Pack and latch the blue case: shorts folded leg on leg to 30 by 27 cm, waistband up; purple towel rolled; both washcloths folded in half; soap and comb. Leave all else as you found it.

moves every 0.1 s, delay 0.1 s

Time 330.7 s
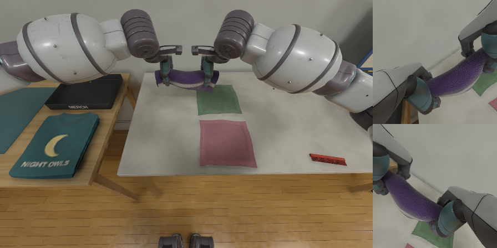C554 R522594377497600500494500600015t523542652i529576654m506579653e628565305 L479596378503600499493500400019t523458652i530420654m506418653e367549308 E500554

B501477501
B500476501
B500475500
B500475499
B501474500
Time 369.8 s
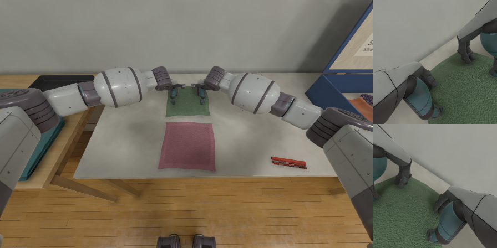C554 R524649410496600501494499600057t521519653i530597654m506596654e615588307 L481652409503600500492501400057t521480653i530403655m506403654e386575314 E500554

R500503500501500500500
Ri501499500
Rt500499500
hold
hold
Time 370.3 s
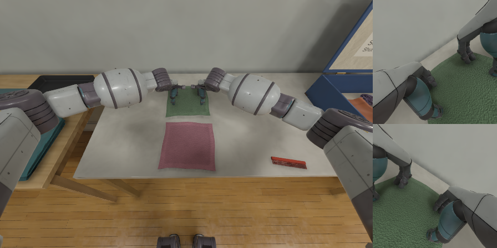C554 R524649410496600503494497600057t521520654i530596655m506597655e615589306 L481652409503600502492502400057t521480653i530404655m506403654e385576314 E500554

Rt500502499i499499500m500499500 Lt501498500i500502500
Rt501507499i499496500m500498500 Lt501493499i500505499m500502499
Rt501511498i499494499m500497499 Lt501488498i500508499m500504499
Rt501512498i500493499m500496499 Lt501487498i500508499m500505499
Rt501515498i500491499m500494499 Lt501485498i500509499m500506500
R501502500t500509499 Lt501490499m500505500
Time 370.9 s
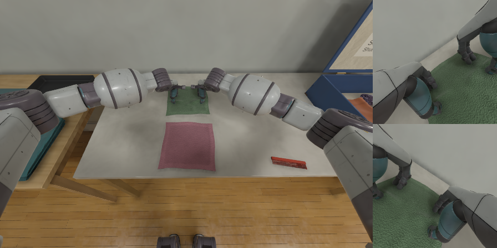C554 R524649410496600503494497600042t522530652i530590654m506594654e615589306 L481652408503600502492502400040t522470652i530412654m506407653e385576314 E500554

Rt500509499i500493499m500494500 Li500505500m500505500
Rt500503500i500496500m500495500 Lt500499501m500504500
Rt500500501i500498500 Lt499502501i500501500m500502500
Rt499497501m500498501 Lt499505501i500498500m500500501
Lt499509502i500495501m500498501
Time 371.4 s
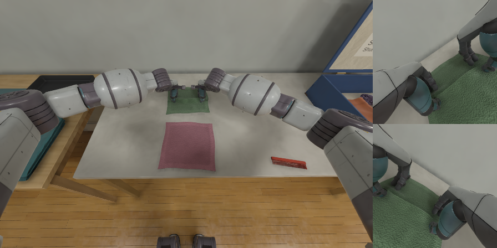C554 R524649410496600503494497600026t522539651i530583653m506586653e615589306 L481652408503600502492502400027t522463652i530417654m506413653e385576314 E500554

Rt499496501i500501501m500499501 Lt499510502i500494501
Lt499510502i500495501m500497501
Rt500497501 Lt500509501i500496501
Rm500499500
Lt500506500i500499500
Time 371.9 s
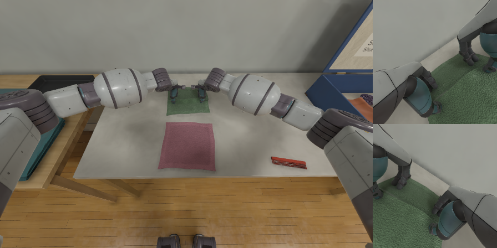C554 R524649410496600503494497600029t522535652i530584654m506586654e615589306 L481652409503600502492502400041t521472653i530410655m506411654e385576314 E500554

Rt500498500i500501500 Lt500503500i500502499m500501500
Rt500496500i500502500m500500501 Lt500497500i500504499
Rt500494501i500503500m500501500 Lt501490499i500506499m500502499
Rm500502500 Lt501484498i500509499m500504499
Rt500495501i500503500m500502500 Lt502481496i500510498m500506499
Lt501489497
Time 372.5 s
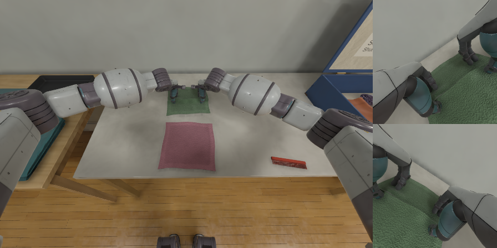C554 R524649410496600503494497600034t522531653i530586654m506586654e615589306 L481652408503600502492502400032t522467652i530416654m506413654e385576314 E500554

Rt500499500i500501500 Lt500496499
Rt500505499i500497500m500499500 Lt499503501i500500501
Rt501510498i500493499m500498500 Lt499505502i500498501
Rt501516497i500490498m500496499 Lt499505502m500500501
Rt501519495i500489497m500494498 Lt499504502i500498501
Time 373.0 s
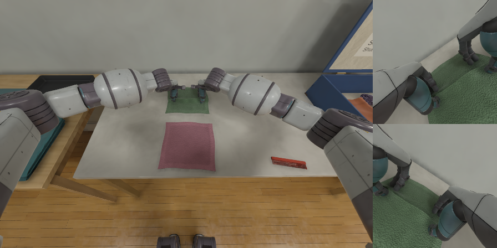C554 R524649410496600503494497600031t522534652i530585654m506586654e615589306 L481652409503600502492502400018t522458651i530422653m506417653e385576314 E500554

Rt501515496i500491498m500494499 Lt499505501i500497501
Rt501511497i500492498m500494499 Lt499506501m500501500
Rt500505499 Lt500500501i500499500m499500500
Rt500506498i500495499m500495499 Lt500494499i500503499m500502500
Rt500505499m500496500 Lt501486497i500508498m500504499
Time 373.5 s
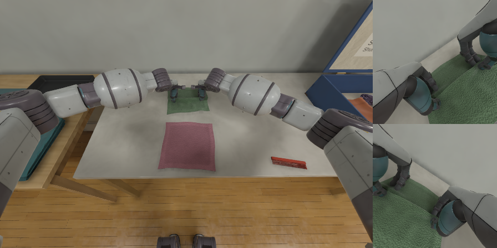C554 R524650410496600503494497600006t523550649i530574652m506579652e615589306 L481652409503600502492502400023t522462652i530420654m506418654e385576314 E500554

Rt500503500i500497500 Lt502482494i500511497m500506498
Rt499500500i500499500m500498500 Lt501488496i500508498
Rt499502500i500497500m500497500 Lt501491497i500507498m500504499
Rt499501500i500498500
Rt500507498i500494499m500495499 Lt501490497i500508498m500503500
Rt500510497i500493498m500494499 Lt501488496i500509497m500504499
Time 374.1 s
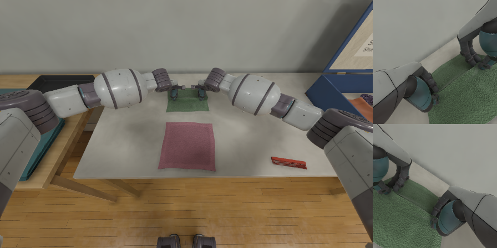C554 R524649410496600503494497600005t523549650i530573653m506577653e615589306 L481652408503600502492502400005t523450650i530426653m506423653e385576314 E500554

Rt501512496i500491497m500494498
Rt501513495i499491497m500494498 Lt501488496i499510497m500504499
Rt501513495i499490497m500494498 Lm500504499
Lt501487495
Rt501514495 Li500511497m500505499
Ri500489496m500494498
Rt501515495 Lt501486495
Li499512496
Lt501485495m501505499
hold
Rt501515494i500488496 Lt501484494
Li500513496m500505498
hold
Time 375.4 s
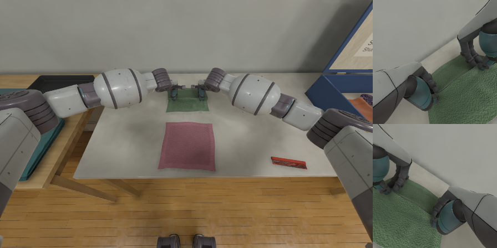C554 R524649410496600503494497600002t523551651i530572653m506574653e615589306 L481652409503600502492503400003t522450651i529427654m506426654e385576314 E500554

Rm501494498
Li500513495m500506498
Lt501483494
Rm500494498
hold
R501501500 L499501500i500514495
hold
R501500500 L500500500
R500499501 L500499500t501483493
R500498501e500495503 L500498500
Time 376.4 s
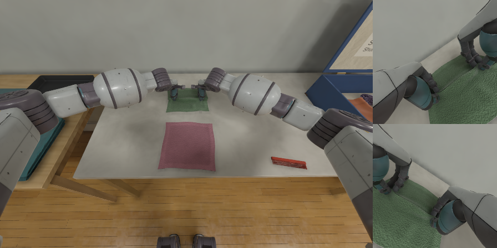C554 R524649409496600503494497600002t524550651i530572654m506573654e616589306 L481651408503600502492502400002t523449651i531427654m506427654e385576314 E500554

R500498500t500516494 L500498500
R501497500i499487496m500494498 L500498500
R500498499 L500498500
R500498500 L500497500
R500498500t501517493i499487495 L500497500
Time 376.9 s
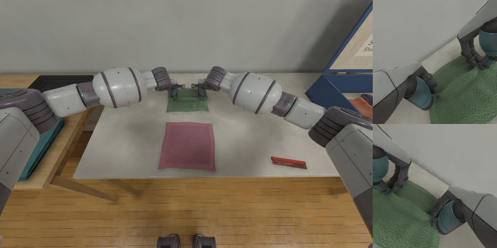C554 R524648409496600503494497600002t523550651i530572654m506572654e616587306 L481650408503600502492502400002t523449651i531427654m506427654e385575314 E500554

R500498500m500494498 L500498500
R500498500 L500498500
R500499500
Rt501518493
hold
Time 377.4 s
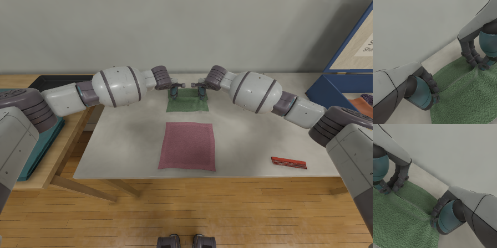C554 R524647409496600503494497600001t523550651i529572654m505571654e616587307 L481649408503600502492502400002t523449651i531427654m506427654e385575314 E500554

hold
R500497500i500486495m501494497 L500497500e499495501
R500492499499500500500 L500492501e499492502
R500486499 L500485501499500500500
R500483499 L500481501
R501479499499500499500 L499477501499500500500
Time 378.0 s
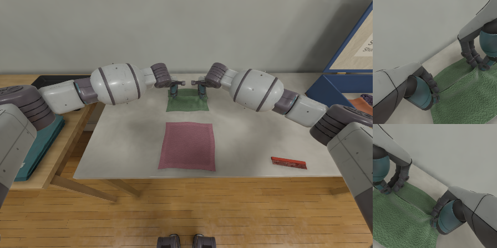C554 R524642409496600502494498600001t523550651i530572654m506571654e617585307 L481644409503600501492502400002t523449651i531427654m506427654e384571315 E500554

R501476499 L499476501499500500500
R500475499498500500500 L500475500499500500500
R500476498 L500474500e497485503
R501474499e504486504 L500473500e497484503
R500473499e504486504 L500473499e497485502
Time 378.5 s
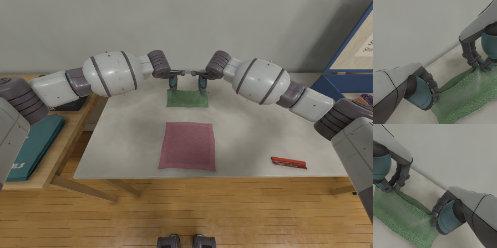C554 R524631408496600500494500600001t523550651i530571654m506571654e617581308 L481633409503600500492501400002t523449651i531427654m506427654e383567315 E500554

R500473499e503487504 L499473499
R499474499e502489504 L499474498
R500475499e502489503 L499475498
R500475499e501489503 L499476498499500500500
R500477498e502489503 L499477498
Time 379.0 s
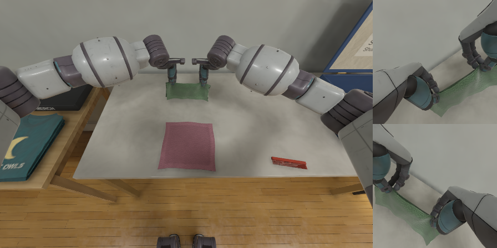C554 R524618407496600500494500600001t523550651i530571654m506571654e619575310 L480620408503600500492501400002t523449651i531427654m506427654e381560316 E500554

R500479496 L500478496
R500479495 L500480494
R499478493 L500478493
R499479491 L499479491
R500480489 L499480488
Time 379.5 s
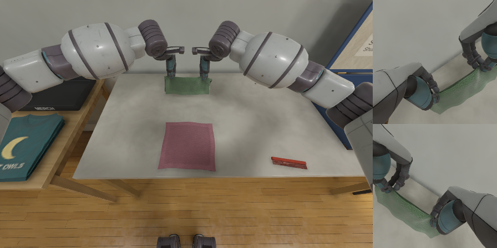C554 R524607405496600500494500600001t523550651i530571654m506571654e620570311 L480608405503600500492500400002t523450651i531427654m506427654e380555316 E500554

R500480487 L499481487e493488497
R500481485 L500481485
R500481484 L500481484
R500482482 L500482481
R499482480e507490497 L499483480
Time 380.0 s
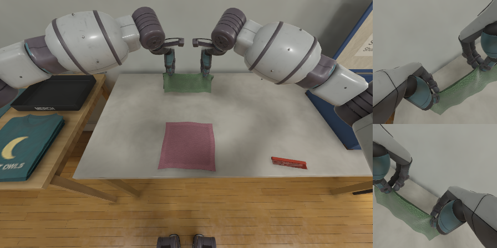C554 R524597397496600500494500600001t523550651i530571654m506571654e623567310 L480599398503600500492500400002t523450651i531427654m506427654e376550314 E500554

R499483479e509489496 L499482479
R500483478 L499483477
R500485476 L500485475
R500484474 L499486475
R500485474 L499486474
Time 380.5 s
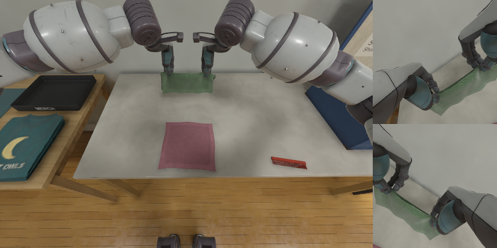C554 R523589386496600500494499600001t523550651i530571654m506571654e627563308 L480590387504600500492500400002t523450651i531427654m506427654e372547311 E500554

R500487475 L500487475e492491494
R499489477 L500489476e493491495
R500491481 L499491481
R500495486 L500495486
R500497493 L500497493
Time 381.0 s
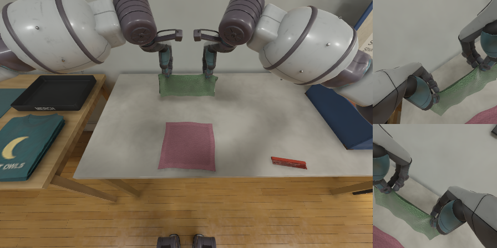C554 R523583375496600500494499600001t523550651i530571654m506571654e630561306 L479585375504600500492500400002t523450651i531427654m506427654e368544308 E500554

hold
hold
hold
hold
hold
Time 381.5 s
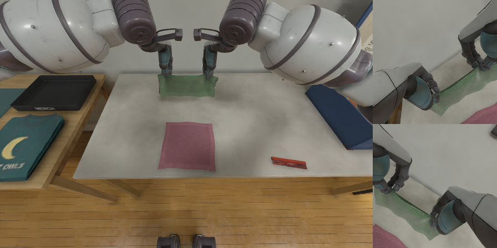C554 R523583373496600500494500600001t523550651i530571654m506571654e630561306 L480584374503600500492500400002t523450651i531427654m506427654e368544308 E500554

hold
hold
hold
hold
hold
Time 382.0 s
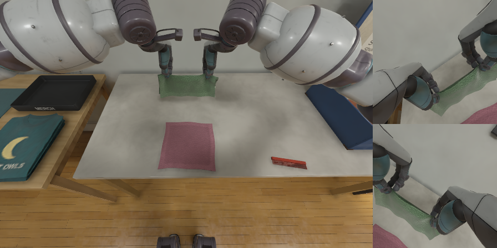C554 R523583373496600500494500600001t523550651i530571654m506571654e630561306 L480584374503600499492500400002t523450651i531427654m506427654e368544308 E500554

hold
hold
hold
hold
hold
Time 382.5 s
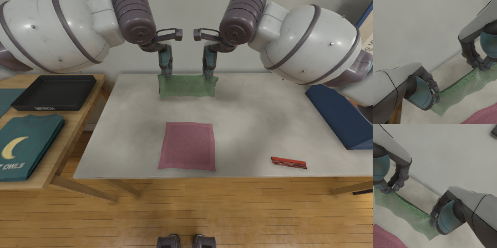C554 R523583373496600500494500600001t523550651i530571654m506571654e630561306 L480584374503600500492500400002t523450651i531427654m506427654e368544308 E500554

E498499
E484493
E458482
E425468
E392454
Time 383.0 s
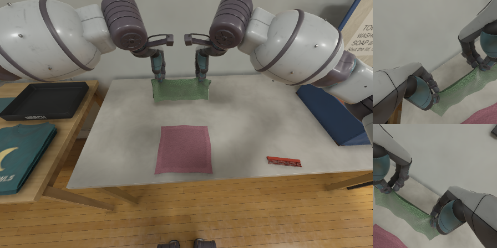C552 R511583374496600499486500599001t523550651i530571654m506571654e624561316 L468585371503600500500500400002t523450651i531427654m506427654e362544296 E495552

E365442
E346434
E337430
E339430
E351435
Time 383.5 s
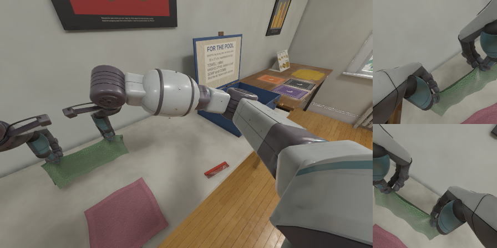C535 R415590344498600497425500566001t523550651i530571654m506571654e538567373 L385591313503600502566500424002t523450651i531427654m506427654e353550188 E454535

E372445
E402458
E438473
hold
hold
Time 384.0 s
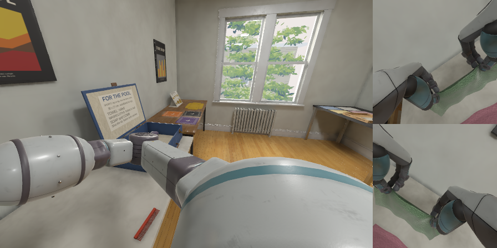C521 R366595280499600496401500515001t523550651i530571654m506571654e455573370 L357597237501600503596500471002t523450651i531427654m506427654e398556114 E422521

hold
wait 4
E510505
E533515
E565528
E599543
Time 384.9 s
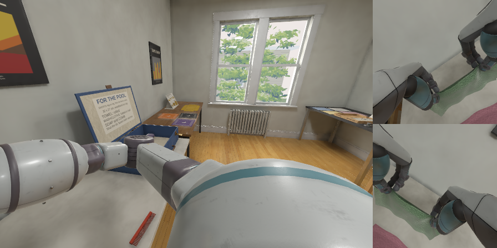C521 R367595281499600496401500516001t523550651i530571654m506571654e456573371 L357597238501600503596500471002t523450651i531427654m506427654e397556115 E422521

E628555
E649564
E661569
E663570
E654567
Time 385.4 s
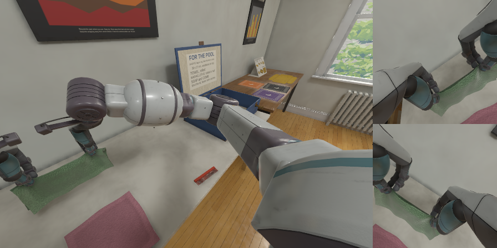C536 R423589349497600497429500570001t523550651i530571654m506571654e548567371 L390591321503600502561500420002t523450651i531427654m506427654e351550197 E458536

E635559
E607547
E573531
hold
hold
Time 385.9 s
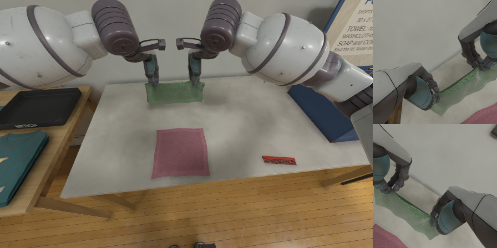C553 R514583374496600500488500599001t523550651i530571654m506571654e625561314 L471585372503600500498500400002t523450651i531427654m506427654e363544299 E496553

hold
hold
hold
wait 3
B500499500
B500498500
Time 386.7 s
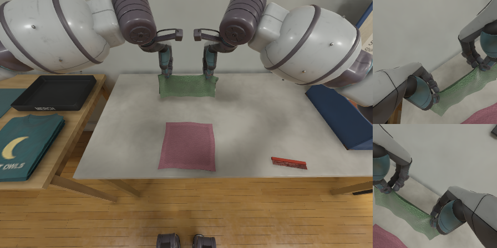C554 R523583373496600500494500600001t523550651i530571654m506571654e630561306 L480584374503600499492500400002t523450651i531427654m506427654e368544308 E500554

B500496500
B500495500
B500493500
B500492500
B500491500
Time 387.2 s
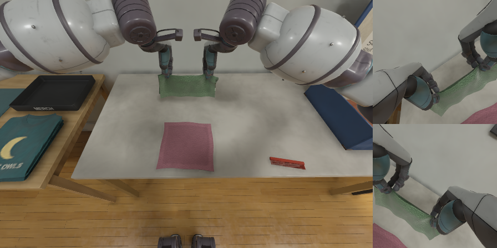C554 R523583373496600500494500600001t523550651i530571654m506571654e630561306 L480584374503600499492500400002t523450651i531427654m506427654e367544308 E500554

B500490500
B500488500
B500487500
B500486500
B500485499
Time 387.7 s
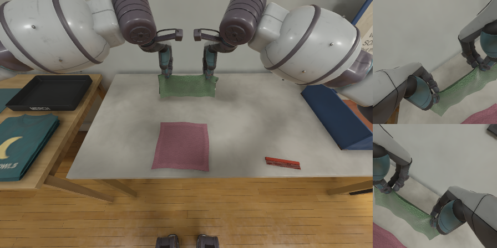C554 R523583373496600500494500600001t523550651i530571654m506571654e630561306 L480584374503600499492500400002t523450651i531427654m506427654e367544308 E500554

B500483500
B500482500
B500480500
B500479499
B500478500
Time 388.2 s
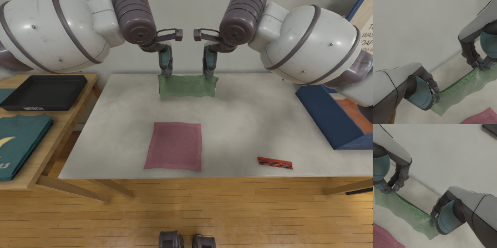C554 R523583373497600500494500600001t523550651i530571654m506571654e629561306 L480584374503600499492500400002t523450651i531427654m506427654e367544308 E500554

B500478500
B500476500
B500475500
B499474500
B499473499
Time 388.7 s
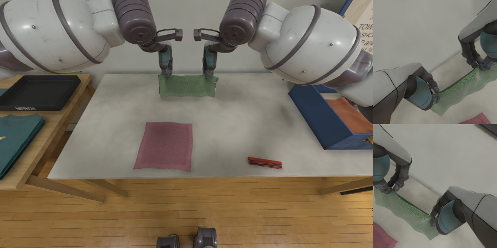C554 R523583373496600500494500600001t523550651i530571654m506571654e629561306 L480584374503600499492500400002t523450651i531427654m506427654e367544308 E500554

B500471499
L500499500 B500470500
B500470500
B500469500
B500468500
